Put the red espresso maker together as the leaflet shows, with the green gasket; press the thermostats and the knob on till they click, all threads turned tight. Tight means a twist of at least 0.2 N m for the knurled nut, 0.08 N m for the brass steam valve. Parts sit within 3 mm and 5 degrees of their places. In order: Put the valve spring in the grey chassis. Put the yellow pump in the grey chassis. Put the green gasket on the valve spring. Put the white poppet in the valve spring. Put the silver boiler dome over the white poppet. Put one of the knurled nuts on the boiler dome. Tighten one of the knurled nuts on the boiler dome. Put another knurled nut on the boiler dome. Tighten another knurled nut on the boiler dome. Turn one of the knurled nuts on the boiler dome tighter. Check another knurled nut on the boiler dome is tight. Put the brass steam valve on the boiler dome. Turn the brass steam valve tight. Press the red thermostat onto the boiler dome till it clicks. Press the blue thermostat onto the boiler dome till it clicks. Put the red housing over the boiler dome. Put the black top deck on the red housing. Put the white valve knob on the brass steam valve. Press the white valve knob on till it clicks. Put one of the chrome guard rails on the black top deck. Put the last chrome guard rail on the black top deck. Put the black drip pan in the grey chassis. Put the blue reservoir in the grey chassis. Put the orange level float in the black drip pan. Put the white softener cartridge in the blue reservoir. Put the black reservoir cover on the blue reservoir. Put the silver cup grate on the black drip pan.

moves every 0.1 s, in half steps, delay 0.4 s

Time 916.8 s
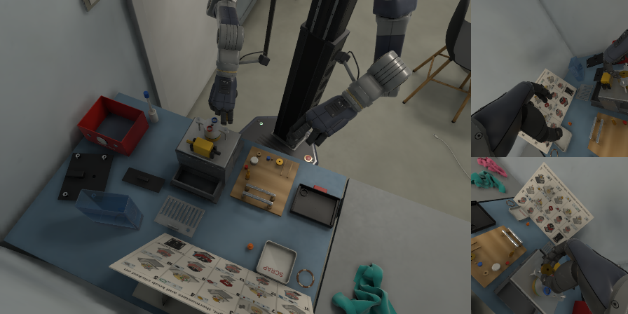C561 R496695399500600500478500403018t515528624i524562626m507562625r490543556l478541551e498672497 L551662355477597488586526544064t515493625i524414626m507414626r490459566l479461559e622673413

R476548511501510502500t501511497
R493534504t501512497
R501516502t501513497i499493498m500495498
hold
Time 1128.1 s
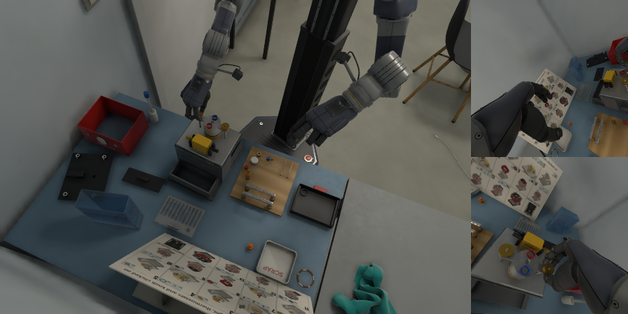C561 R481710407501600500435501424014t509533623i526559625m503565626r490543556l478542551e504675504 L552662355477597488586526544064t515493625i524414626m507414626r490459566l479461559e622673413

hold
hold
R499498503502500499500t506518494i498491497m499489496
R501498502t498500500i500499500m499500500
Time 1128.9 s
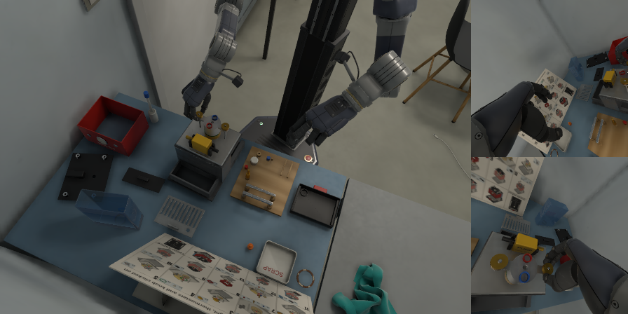C561 R480710407500600500425500434017t511532624i524562625m507565626r490543556l478542551e504675502 L551662355477597488586526544064t515493625i524414626m507414626r490459566l479461559e622673413

R501498502500492500500t504494500i499506500m500503500r500497503l500498504
R501498502500482500500t505496500i499504500m500499499r500499505l500499503
R502500503499460498500i499500500r500499503l501499505e496500521
R502500503499438498500t502501500r500501505
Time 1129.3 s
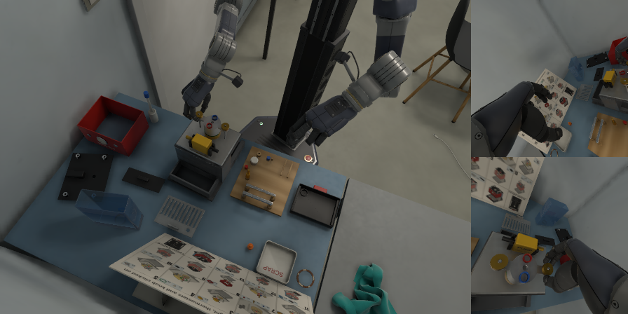C561 R480710408500600500425500434025t509528624i525566626m506570626r490543556l478542551e504675503 L551662355477597488586526544064t515493625i524414626m507414626r490459566l479461559e622673413

R499498503498428501500r500499505l500500503
R500498504498430501500r500499505l500500502
R498498505500458500500l500500502
R499498503499486498500
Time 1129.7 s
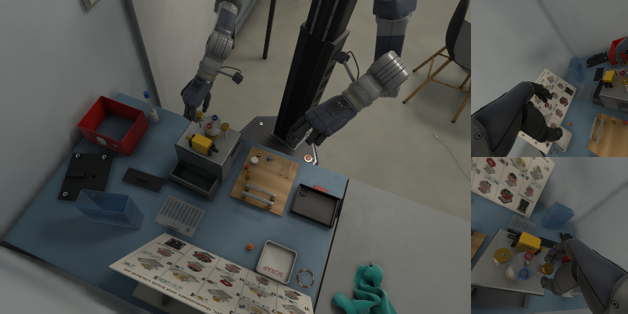C561 R481710408501600501442501419030t514524624i524569626m506569625r490541561l478540556e503675506 L551663355477597488586526544064t515493625i524414626m507414626r490459566l479461559e622673413

hold
R501500502500500500500
hold
hold
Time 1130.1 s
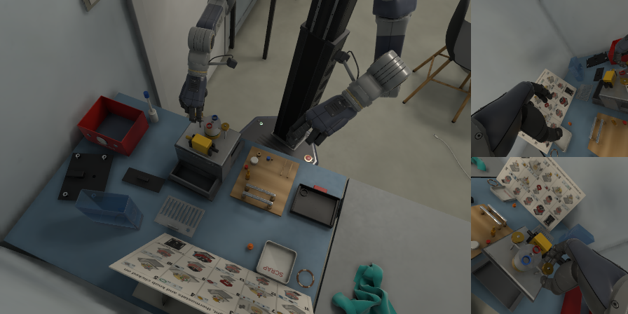C561 R480710408500600500479500402029t514525624i524569626m506569625r490540566l478540559e498673509 L551662355477597488586526544064t515493625i524414626m507414626r490459566l479461559e622673413

R501498502
hold
Rt501503500i500495500m500496500
Rt501504500m500495500
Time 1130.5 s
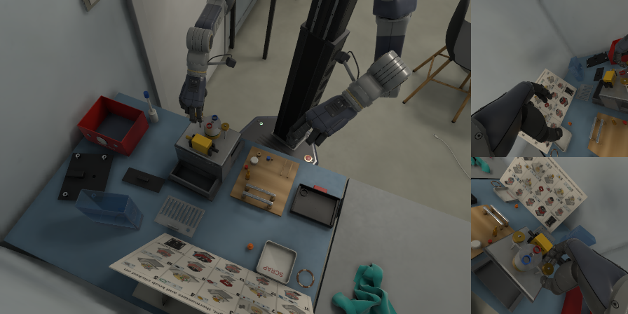C561 R480710408500600500479500402029t514525624i524569626m506569625r490540566l478540559e498673509 L551662355477597488586526544064t515493625i524414626m507414626r490459566l479461559e622673413

Ri500494500m500495500
R500500504500502500500t500503500i500494500m500500499
R500500504t500503501i500499500m500501500
Rt500504500
Rt500505498i499494498m500495499
Rt502519493i498485496m499489496r500500497l501500498
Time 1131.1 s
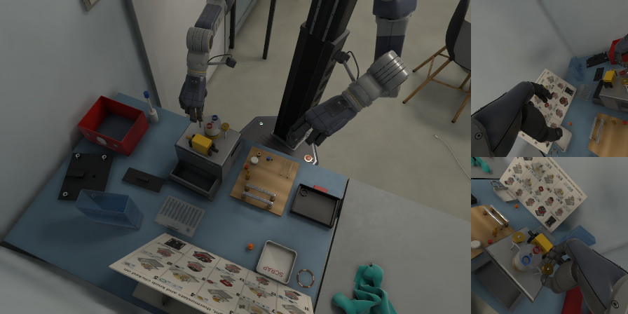C561 R480710408500600500478500402021t515529624i524564626m506566626r490540566l478540559e498673509 L551662355477597488586526544064t515493625i524414626m507414626r490459566l479461559e622673413

R499500503t503529487i497479493m499483493
R499498503t504532486i496479492m499483492r500500497l501500497
R498498504500502500500t504530486i496481492m500485493r500500497
Rt503523491i497485494m500489495r500500497l500500498
Rt503526489i497483493m500488495r500500497l500500498
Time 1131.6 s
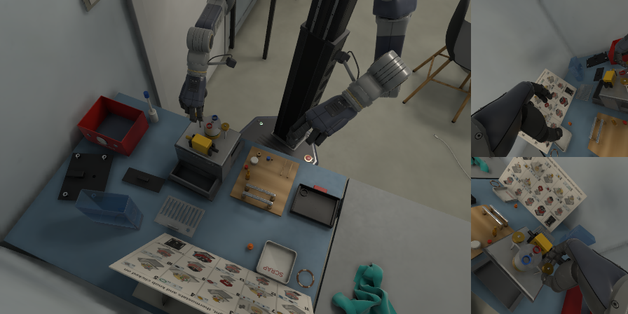C561 R480710408500600500478500402017t515531624i525562626m506565625r490540564l479540558e498673509 L551662355477597488586526544064t515493625i524414626m507414626r490459566l479461559e622673413

Rt504530487i496482493m499486494r500500497l500500498
Rt505533485i496480492m499484493l500501498
Ri496480492r500501497l500501498
Rl500501498
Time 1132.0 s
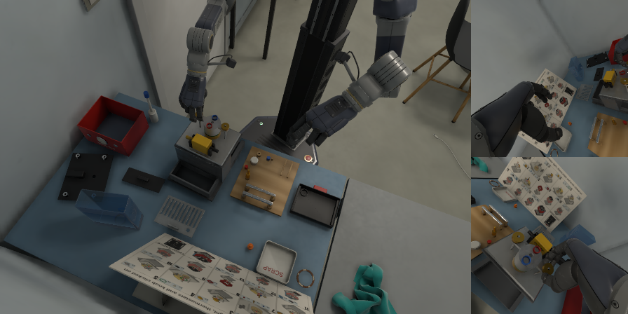C561 R480710408501600500477500403017t515532624i525562626m506564625r490540561l479540555e498673509 L551662355477597488586526544064t515493625i524414626m507414626r490459566l479461559e622673413

Rl500501498
R498498504500506500500r499501499
R498498504500520500500
R498498504498532501500e518506495
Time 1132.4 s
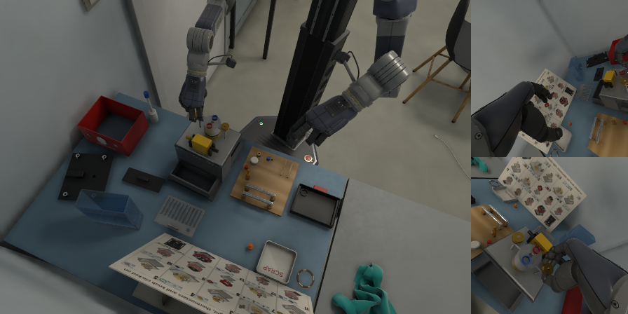C561 R480710408501600500477500403016t515532624i525561626m505564625r490541557l478541552e498673509 L551662355477597488586526544064t515493625i524414626m507414626r490459566l479461559e622673413

R498498504499538503500r500502499
R498498504501538502500
R498498504500538500500
R496498505500534500500
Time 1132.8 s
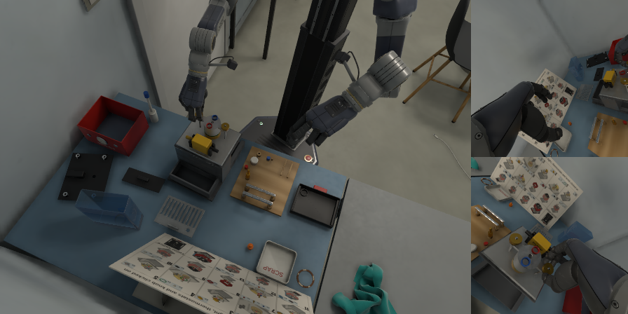C561 R480710408501600500461500408016t513532623i525561625m505564625r490541557l478542551e501674508 L551662355477597488586526544064t515493625i524414626m507414626r490459566l479461559e622673413

R494498506501524502500t507533485m500482492
R493498508501518502500
R493498508500516500500
R492498507500514500500
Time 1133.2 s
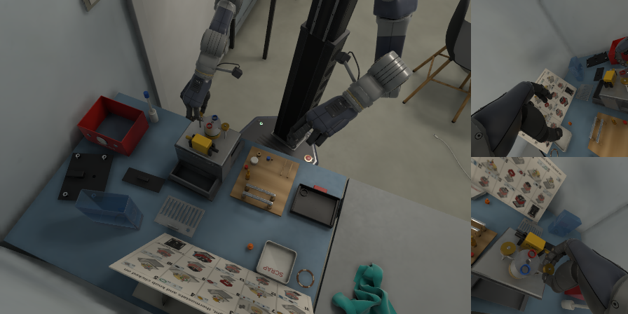C561 R481710407501600500441500419015t513532623i525558625m506566625r490543556l478542551e504675506 L552663355477597488586526544064t515493625i524414626m507414626r490459566l479461559e622673413

R492498507500514500500
R493498508501512502500t510533484i496484493m498480491
R493498508501508502500
hold
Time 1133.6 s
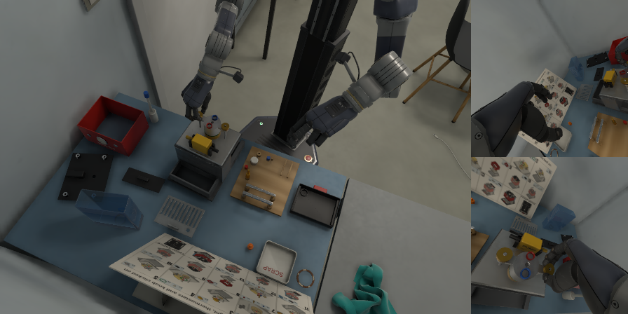C561 R481710407501600500433500426015t512533623i525558625m507566625r490543556l478542551e505675505 L552663355477597488586526544064t515493625i524414626m507414626r490459566l479461559e622673413

R500498504500500500500
hold
hold
Rt511532485
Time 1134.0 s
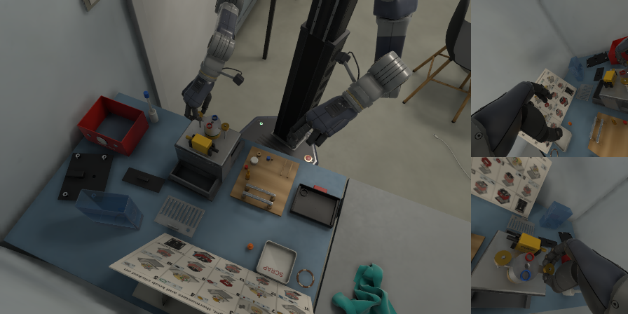C561 R481710407500600500430500429015t513533623i525558625m506566625r490543556l478542551e505675504 L551663355477597488586526544064t515493625i524414626m507414626r490459566l479461559e622673413

hold
Rt508525490i496488495m500484494
R496498505t502509497i499496498m500494498
R492498509t491494501i501502501m500501500
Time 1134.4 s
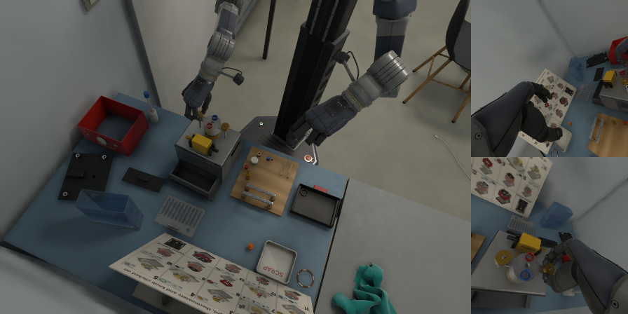C561 R481710407500600500430500428015t514533623i525558625m506567625r490543556l478542551e504675504 L551662355477597488586526544064t515493625i524414626m507414626r490459566l479461559e622673413

R491496512500500500500t490488503i502505501m500503500
Rt490489502i501506501m500504500
Rt493494500i500505500m500504500
R496500505500498500500t497494500i500508500m500505500r500498503l500499501
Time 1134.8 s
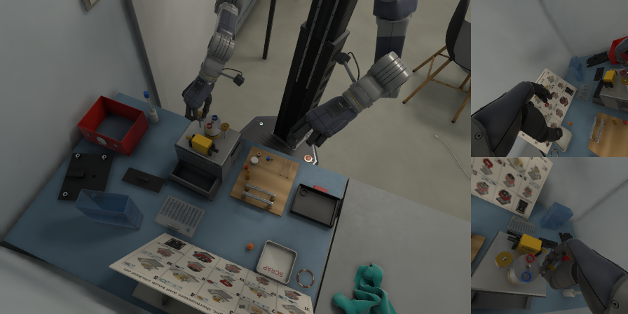C561 R481710406500600500430500428011t522537622i525557625m506567626r490543556l478542551e504675504 L552663354477597488586526544064t515493625i524414626m507414626r490459566l479461559e622673413

R498500501500492500500t500496501i499507500m500501500r500498507l501498505
R503498501500484500500i498506500m500497500r500500505l500499504
R502498503500464500500t502499501i498501500r500500503l500499503
R502498503500446500500t501500500r500500502l500500502
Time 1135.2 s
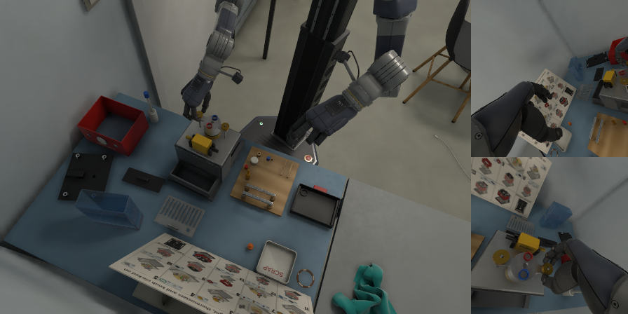C561 R480710408500600500432500427028t513526623i526567625m506572626r490542557l478541552e504675504 L551662355477597488586526544064t515493625i524414626m507414626r490459566l479461559e622673413

R500498504500438500500e471490519
R500500504500442500500r500500502
R499500503500464500500r500500502l500500502
hold
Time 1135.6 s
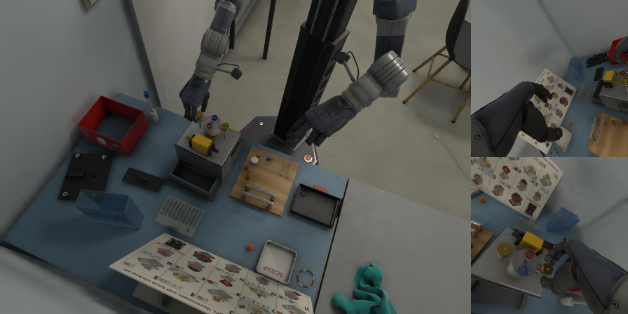C561 R480710408500600500452500412030t515524624i524570625m506569626r490541562l478540556e504675507 L551662355477597488586526544064t515493625i524414626m507414626r490459566l479461559e622673413

hold
Rr500499501l501500501
hold
Rr500499501
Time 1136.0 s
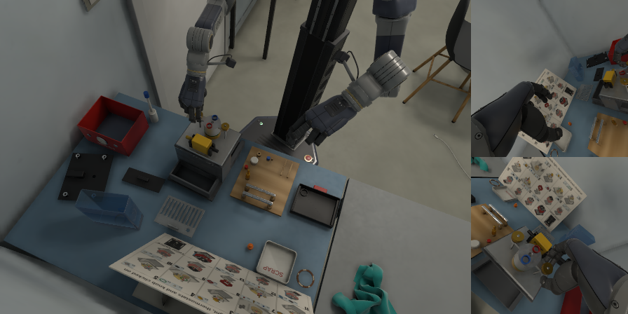C561 R480710408500600500479500402029t515525624i524569625m506569626r490541565l478540558e498673508 L551662355477597488586526544064t515493625i524414626m507414626r490459566l479461559e622673413

Rl500499501
hold
R501496502t500497500i500502500m500503500
R502480503
R505462502
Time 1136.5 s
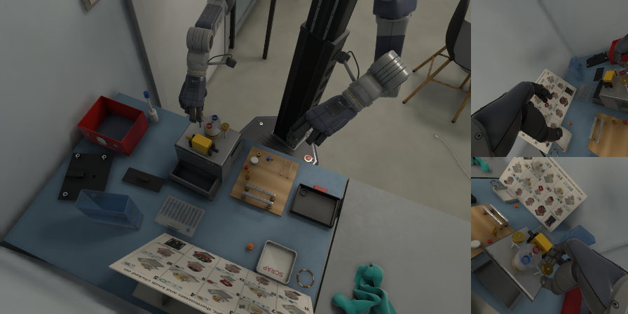C561 R480710408500600500478500402029t515525624i524569625m506569625r490540566l479539559e498673509 L551662355477597488586526544064t515493625i524414626m507414626r490459566l479461559e622673413

R523464492
R542474481
R554486474e487494477
R559496471
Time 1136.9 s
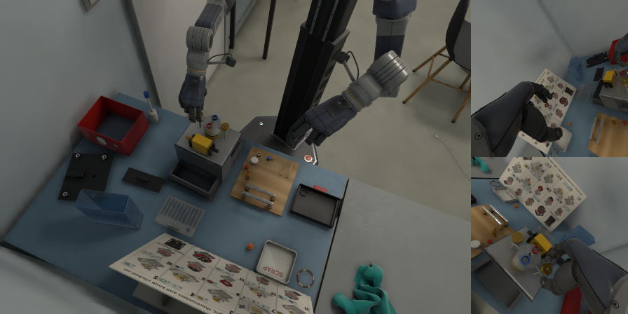C561 R481706408500600500478500402034t515522624i524571625m506571626r490540566l478539560e497673508 L551662355477597488586526544064t515493625i524414626m507414626r490459566l479461559e622673413

R561498470
R559498471
R547498478
R533500486
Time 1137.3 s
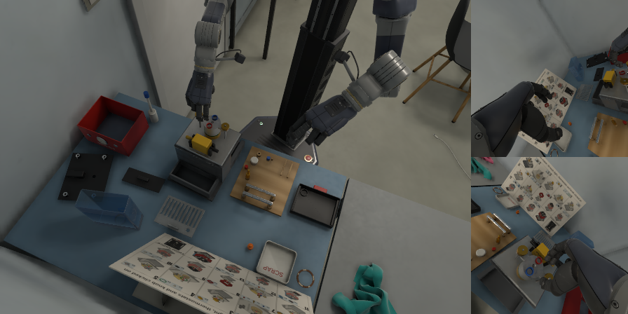C561 R492702402500600501478501402035t515522624i524571625m506572626r490540566l478539560e495671503 L551662355477597488586526544064t515493625i524414626m507414626r490459566l479461559e622673413

R518500495
hold
hold
hold
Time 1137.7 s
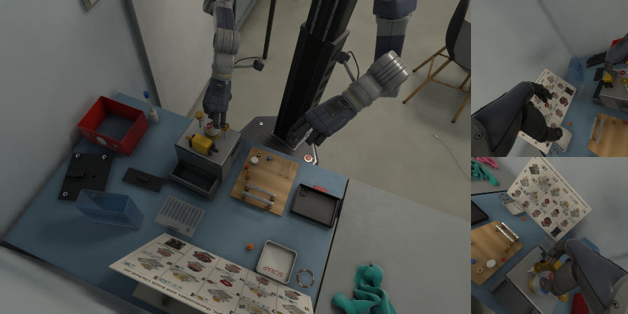C561 R502702396500600501478501402035t515522624i524571625m506572626r490540566l479539560e495671497 L551662355477597488586526544064t515493625i524414626m507414626r490459566l479461559e622673413

hold
R501516502497498499500
R498532501
R499534503
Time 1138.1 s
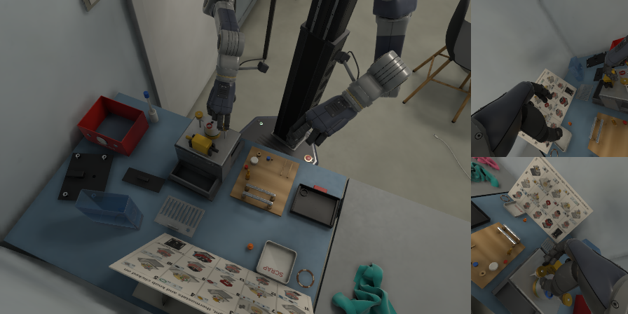C561 R503702396500600501478501402035t515522624i524571625m506572626r490540566l479539560e495671497 L551662355477597488586526544064t515493625i524414626m507414626r490459566l479461559e622673413

R499526503
R499514503
R499504503
R501500502
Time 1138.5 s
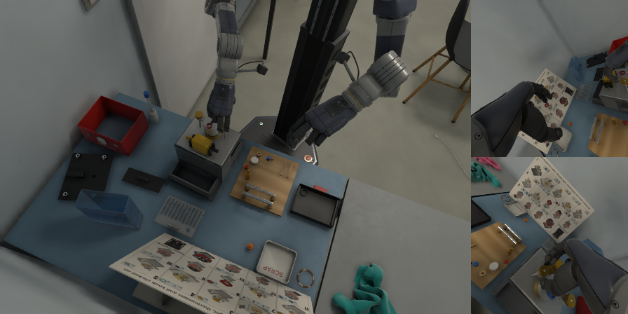C561 R502707396500600500479500402035t515522624i524571625m506572626r490540566l479539560e497672498 L551662355477597488586526544064t515493625i524414626m507414626r490459566l479461559e622673413

hold
Rt500504500i500496500m500495500
R499498503501498502500t500505500i500495500
Ri500495500m500494500
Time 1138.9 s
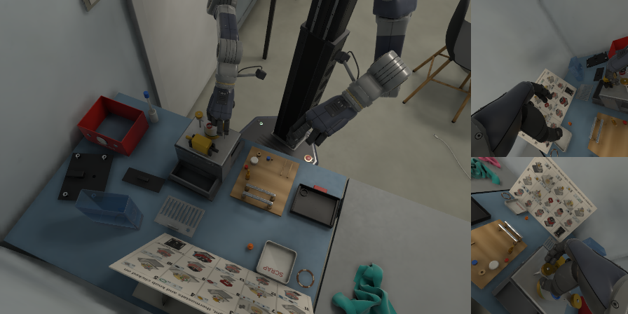C561 R502710396500600499479500402035t515522624i524571625m506572626r490540566l479539560e498672499 L551662355477597488586526544064t515493625i524414626m507414626r490459566l479461559e622673413

R499498503500500500500t500504500i500495500m500494500
R499500503500502500500t500504500i500495500m500494500
Ri500495500m500499499
Rt501500500i500499500m500498499
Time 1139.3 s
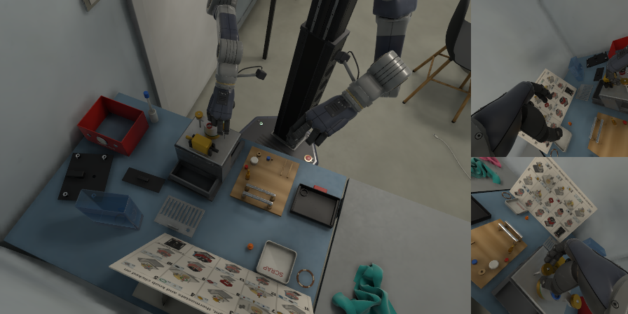C561 R502710396500600500480500402025t515526624i524566625m506566626r490540566l479539560e498672499 L551662355477597488586526544064t515493625i524414626m507414626r490459566l479461559e622673413

Rt502513496i499494497m500492496r500501499l500501498
Rt503526490i498488495m499486494r500500497l501500497
R498498504t503525491l501501497
R498498504500502500500t503525491i498487496m499486494r500500497l501501497
Rt504527489i497485495m500484493r500500497
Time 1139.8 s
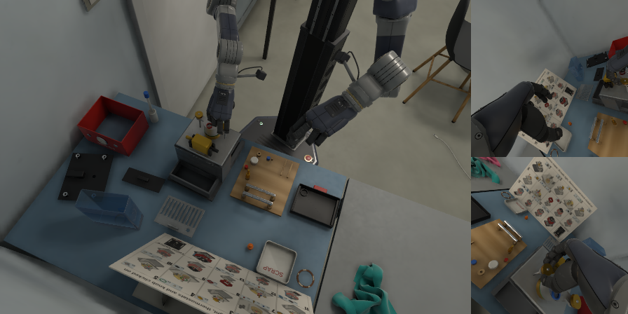C561 R502710396500600500479500402020t515529624i524564626m506564625r490540566l478539559e498672498 L551662355477597488586526544064t515493625i524414626m507414626r490459566l479461559e622673413

Rt504531486i497484494m500483492r500500497l500500498
Rt505532486i497483494m499482492r500500497l500500498
Rr500500497l500500498
Rl500501498
